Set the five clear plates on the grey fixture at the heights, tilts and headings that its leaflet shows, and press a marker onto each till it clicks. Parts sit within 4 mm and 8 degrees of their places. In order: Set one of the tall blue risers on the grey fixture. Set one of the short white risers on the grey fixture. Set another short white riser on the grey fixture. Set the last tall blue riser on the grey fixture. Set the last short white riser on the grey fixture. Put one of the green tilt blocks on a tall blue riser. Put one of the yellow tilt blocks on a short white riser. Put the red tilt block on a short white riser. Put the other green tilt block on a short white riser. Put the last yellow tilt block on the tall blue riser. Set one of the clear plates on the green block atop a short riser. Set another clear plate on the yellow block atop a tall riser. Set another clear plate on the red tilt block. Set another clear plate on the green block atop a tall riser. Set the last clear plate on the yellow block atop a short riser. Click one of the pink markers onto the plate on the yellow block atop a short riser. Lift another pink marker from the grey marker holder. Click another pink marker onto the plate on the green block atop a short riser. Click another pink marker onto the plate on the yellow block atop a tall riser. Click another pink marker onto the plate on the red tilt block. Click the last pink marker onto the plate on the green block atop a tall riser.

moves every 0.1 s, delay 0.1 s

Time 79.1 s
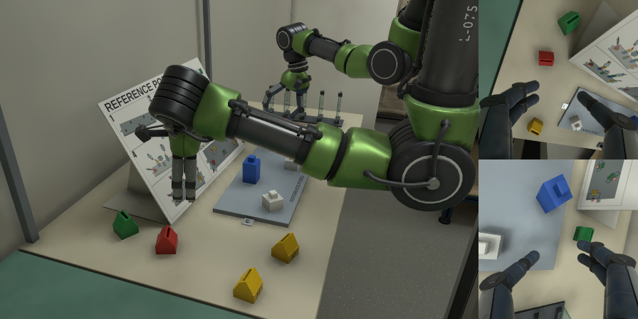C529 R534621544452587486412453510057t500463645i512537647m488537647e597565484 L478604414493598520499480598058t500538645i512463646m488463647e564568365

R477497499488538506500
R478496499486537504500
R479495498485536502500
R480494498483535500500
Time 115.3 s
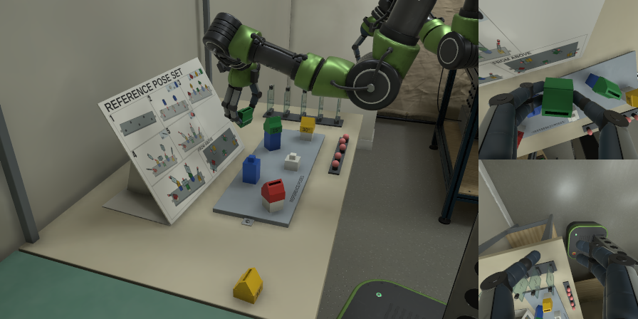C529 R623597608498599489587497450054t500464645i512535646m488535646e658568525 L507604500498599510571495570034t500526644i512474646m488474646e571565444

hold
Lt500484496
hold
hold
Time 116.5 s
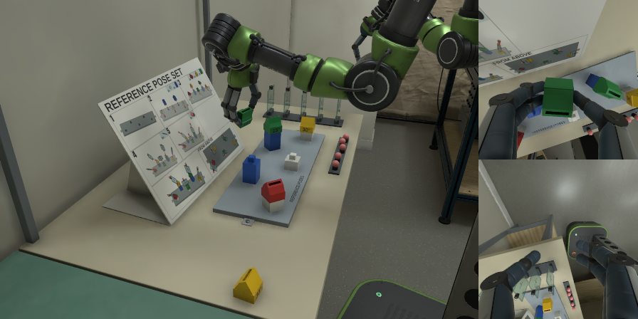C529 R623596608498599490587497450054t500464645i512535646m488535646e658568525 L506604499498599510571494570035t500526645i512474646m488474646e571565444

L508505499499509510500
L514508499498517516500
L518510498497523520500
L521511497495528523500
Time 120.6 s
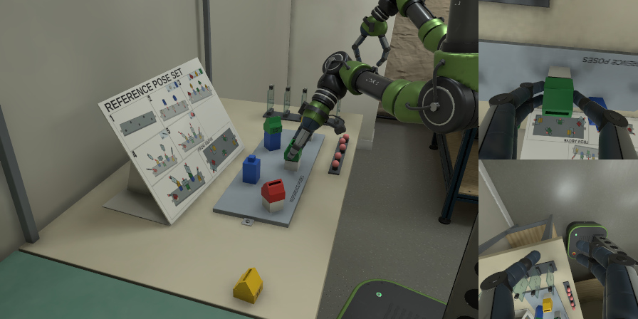C529 R623596608498599490587497450054t500464645i512535646m488535646e658568525 L541626489462591515464500407035t500526645i512474646m488474646e601567418

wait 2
Lt500490497i500509498m500509498
Lt500496499i500503499m500503499
Lt500501500i500499500m500499500
Lt500502500i500498500m500498500
Lt500503500i500497500m500497500
Lt500503500i500497500m500497500
hold
L501500499t500502500
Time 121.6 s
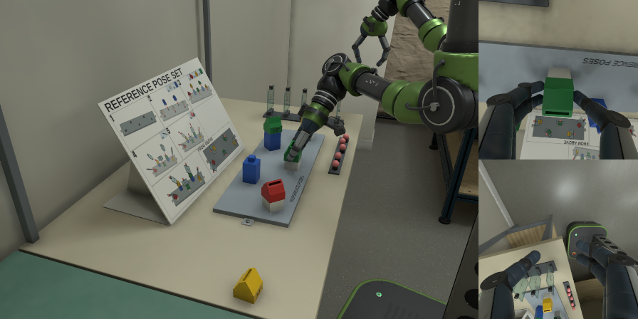C529 R623596608498599490587497450054t500464645i512535646m488535646e658568525 L541626489462591515464500407042t500530645i512470646m488471647e601567418

L501498499t500504500i500496500m500496500
L501488499t500507500i500493500m500493500
L501475498501499500500i500494500
L500466495505494501500
L499464490510488502500
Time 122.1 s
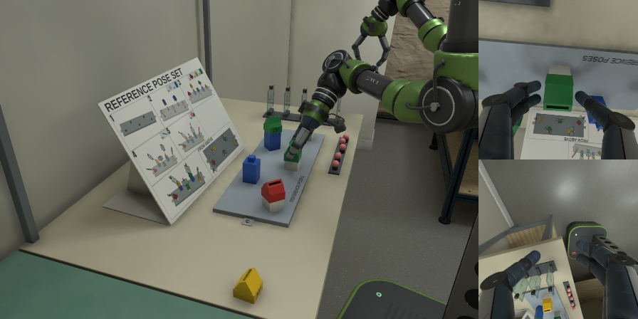C529 R623596608498599490587497450054t500464645i512535646m488535646e658568525 L541622489462591515464501407055t500536645i512464646m488464647e601566417

L497467482516479504500
L494472474520472505500
L492479467521466506500
L491485463521463506500
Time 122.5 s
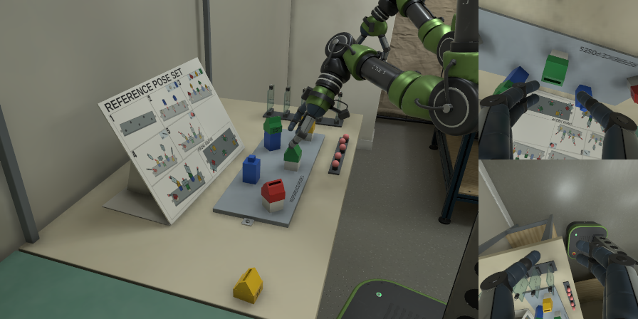C529 R623596608498599490587497450054t500464645i512535646m488535646e658568525 L539612484455587521483514403057t500537645i512464646m488463647e604565412

L490489460519461506500
L490492459517460505500
L489495459515459505500
L489497459514459505500
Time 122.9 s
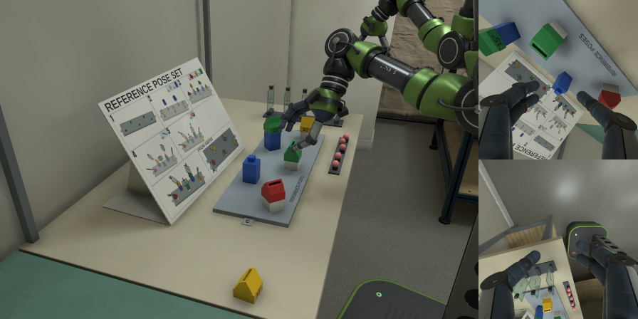C529 R623596608498599490587497450054t500464645i512535646m488535646e658568525 L535607472441579517524537410057t500537645i512463646m488463647e612563407

L489498459513458505500
L489498459513458504500
L489499459512458504500
L488500460511457504500
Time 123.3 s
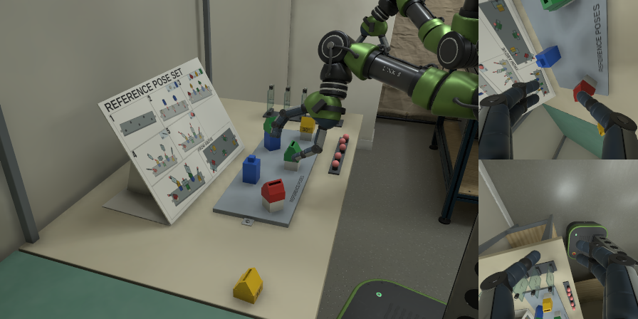C529 R623596608498599490587497450054t500464645i512535646m488535646e658568525 L531606458433575499559552438057t500537645i512463646m488463647e619562409

L487501461511457504500
L486502462511457504500
L485504463511457504500
L485504464511457503500
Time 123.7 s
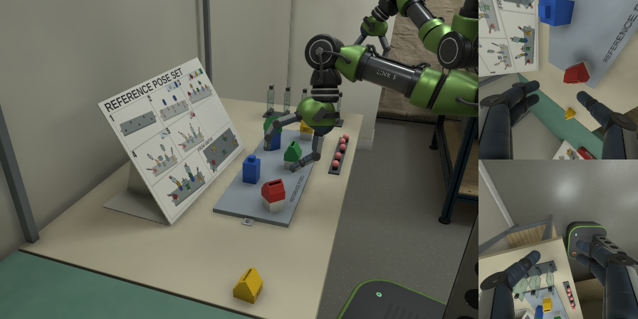C529 R623596608498599490587497450054t500464645i512535646m488535646e658568525 L526607444437574476578560481057t500537645i512463646m488463647e622563417

L485505464512457503500
L485505463512457502500
L485505462513457502500
L486505462514457502500
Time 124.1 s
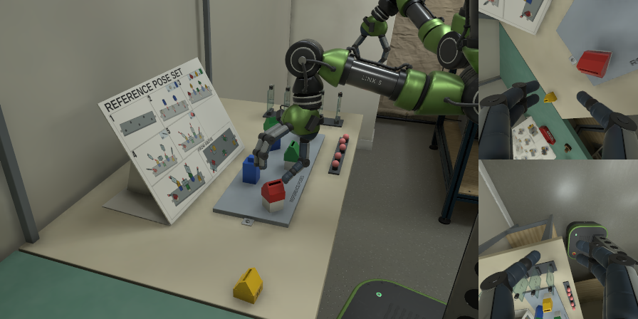C529 R623596608498599490587497450054t500464645i512535646m488535646e658568525 L521609432452577457573562529057t500537645i512463646m488463647e617565426

L487504461514457503500
L488504461515458502500
L488504460515458502500
L488505460515458502500
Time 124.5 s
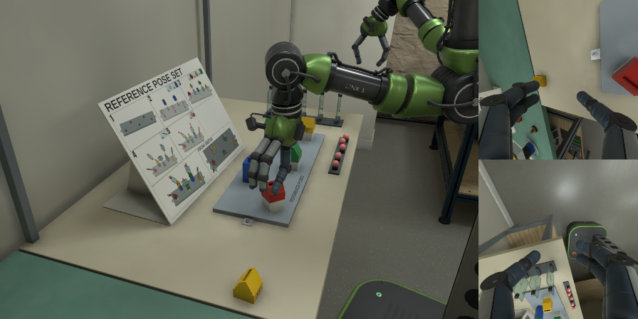C529 R623596608498599490587497450054t500464645i512535646m488535646e658568525 L517611419474584452546555570057t500537645i512463646m488463647e608567433

L488505460515458502500
L488505460516458502500
L489504460516459502500
L490505460517459502500
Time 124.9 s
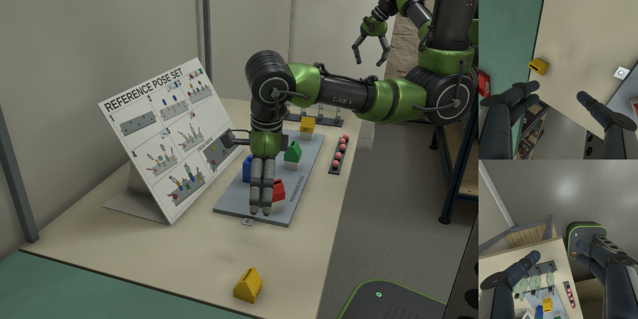C529 R623596608498599490587497450054t500464645i512535646m488535646e658568525 L513613406495592460505540592057t500537645i512463646m488463647e597568434

L490506460517459501500
L491508461517459501500
L492509462517459501500
L493511464517459501500
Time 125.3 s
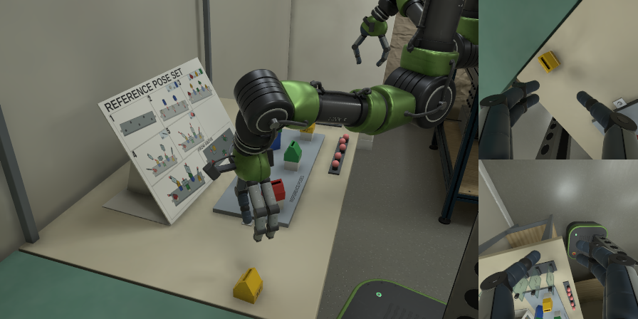C529 R623596608498599490587497450054t500464645i512535646m488535646e658568525 L509615393509598481460521589057t500537645i512463646m488463647e587568429

L494514468517460500500
L495517473517462500500
L497517480514468500500
L498515486510476500500
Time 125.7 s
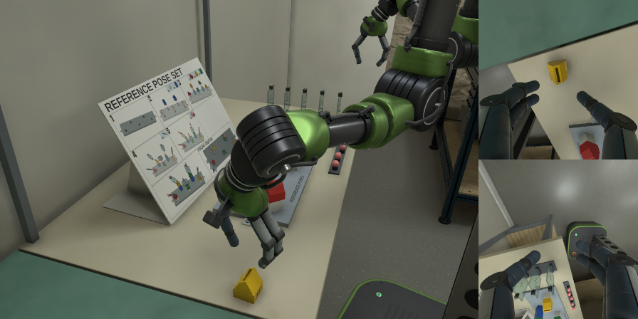C529 R623596608498599490587497450054t500464645i512535646m488535646e658568525 L507620383513599507423506563057t500537645i512463646m488463647e580566422

L500509492506486500500
hold
hold
L501500500
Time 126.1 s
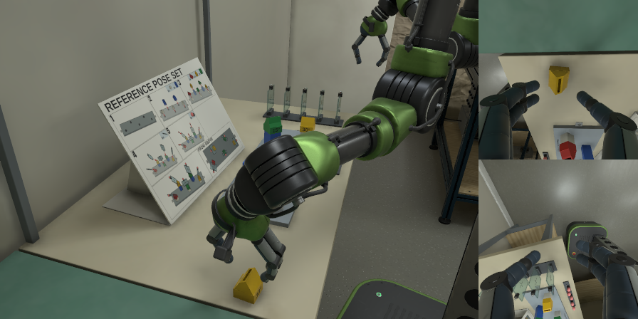C529 R623596608498599490587497450054t500464645i512535646m488535646e658568525 L506624380510598519411501545057t500537645i512463646m488463647e579566419

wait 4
L502499500
hold
hold
hold
L501513500
L501526501t500497500i500503500m500503500
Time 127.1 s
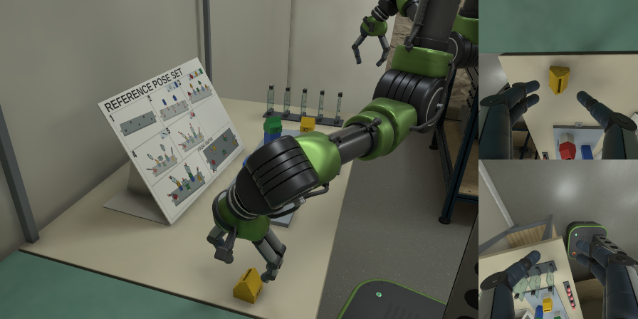C529 R623596608498599490587497450054t500464645i512535646m488535646e658568525 L506624380510598519411501545057t500537645i512463646m488463647e579566419

L501535501500500501500t500494500i500504500m500504500
L501534500t500498500i500503500m500503500
L501524500t500493499i500505499m500506499
Lt500501500i500501500m500501500
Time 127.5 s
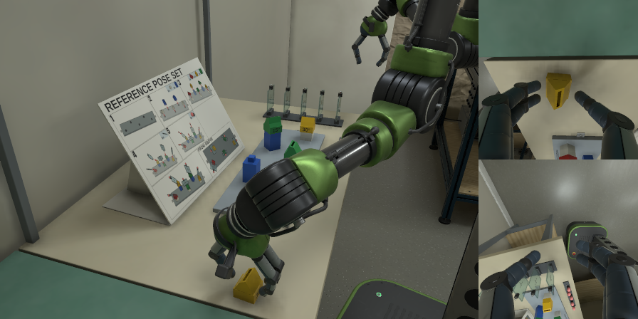C529 R623596608498599490587497450054t500464645i512535646m488535646e658568525 L506634380510598519411500545050t500533645i512466646m488466647e579566419

hold
Lt500497501i500503501m500503501
Li500504500m500505500
Li500505500
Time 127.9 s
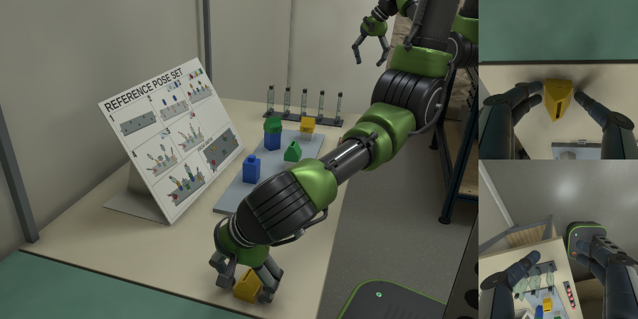C529 R623596608498599490587497450054t500464645i512535646m488535646e658568525 L506637380510598519411500545048t500533645i512468646m488468647e579566419

Lt500495500i500505500m500505500
Li500505500m500504500
Lt500495498i500503499m500504499
Lt500486495i500510497m500511497
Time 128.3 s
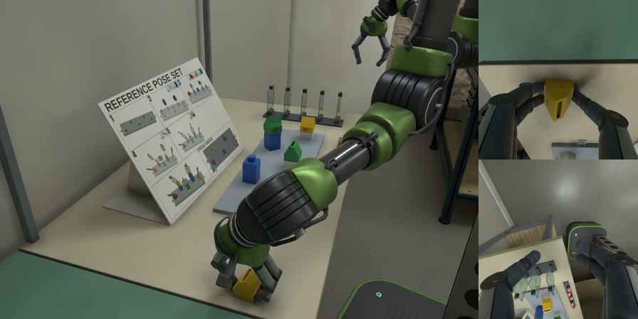C529 R623596608498599490587497450054t500464645i512535646m488535646e658568525 L506637380510598519411500545037t500527646i512473647m488473647e579566419

Lt500477492i500516495m500517495
Lt500480493m500516495
Li500516495m500517495
Lt500482494i500516496
Lt500483494m500516495
Li500515496
Lt500483495m500515496
hold
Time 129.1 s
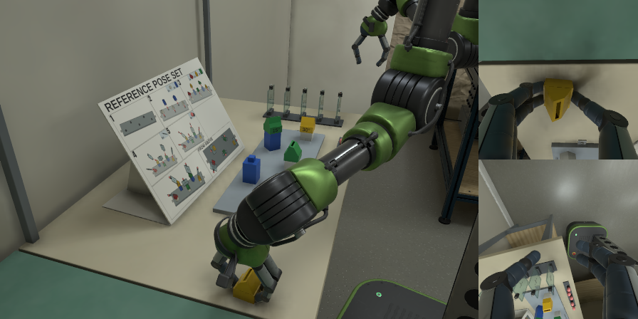C529 R623596608498599490587497450054t500464645i512535646m488535646e658568525 L506637380510598519411500545034t500525644i512474646m488474646e579566419

L501495500499502500500t500484495i500514496
L501488501498505500500
L501481505495513501500m500514496
L501478510492523503500
L500477516489532504500
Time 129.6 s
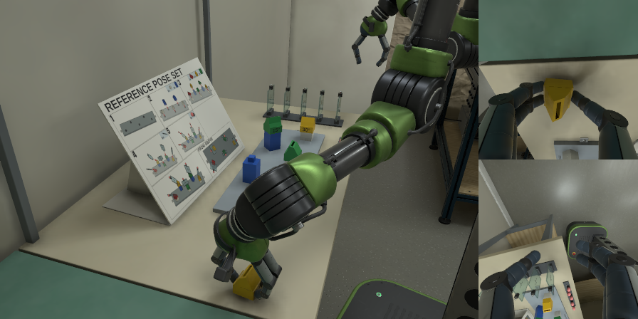C529 R622596608498599490587497450054t500464645i512535646m488535646e658568525 L506634380510598516414501550034t500525645i512474646m488474646e579566419

L500478521487537504500
L501481525486540504500
L501483527486541504500
L501486528487541504500
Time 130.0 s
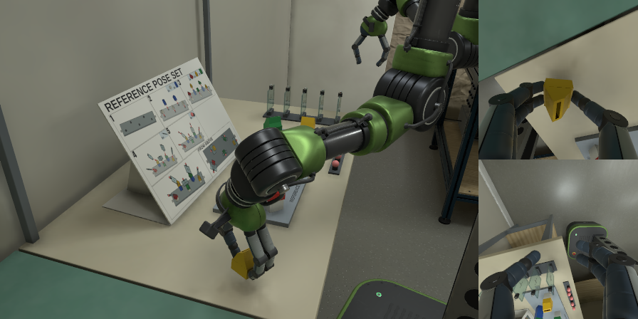C529 R623596608498599490587497450054t500464645i512535646m488535646e658568525 L506626387507600495445508583034t500525645i512474646m488474646e583567426

L501487529487541504500
L501489530487541504500
L501489531487541504500
L501490531487541503500
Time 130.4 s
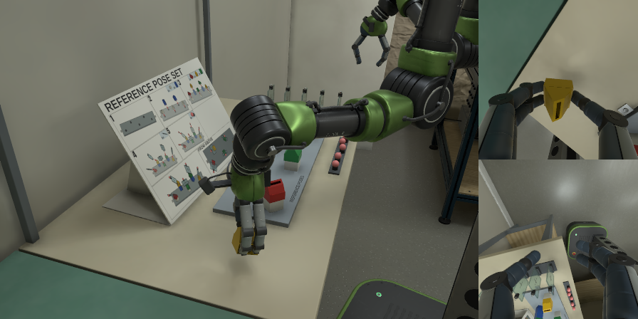C529 R623596608498599490587497450054t500464645i512535646m488535646e658568525 L506622396497598480483519597034t500525645i512474646m488474646e587568429

L502491531487541503500
L502491531488541503500
L502491531488541503500
L501491531488541503500
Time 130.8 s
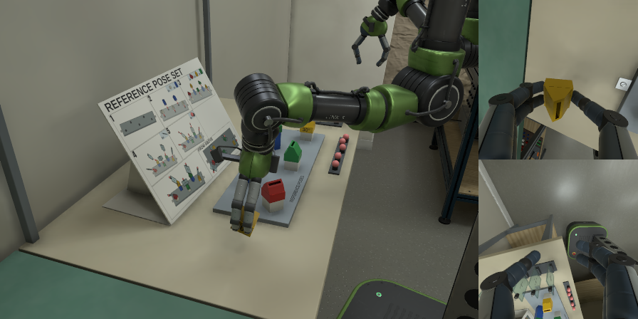C529 R623596608498599490587497450054t500464645i512535646m488535646e658568525 L506619407478593470533536587034t500525645i512474646m488474646e595568433

L502491531488541503500
L502491530488541502500
L502491530488541502500
L502491530488541502500
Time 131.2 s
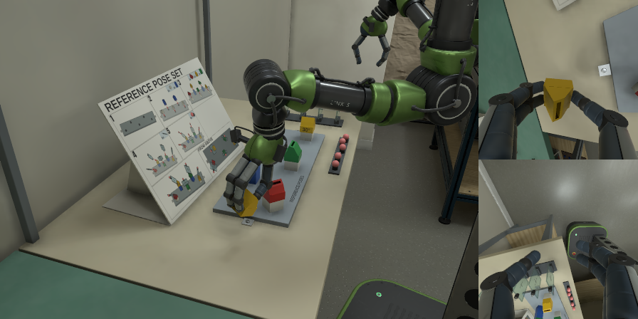C529 R623596608498599490587497450054t500464645i512535646m488535646e658568525 L506616417462588471563547561034t500525645i512474646m488474646e600568434

L501491531489541501500t500485496
L501490531489541501500
L501490530488541500500
L502491530488541500500
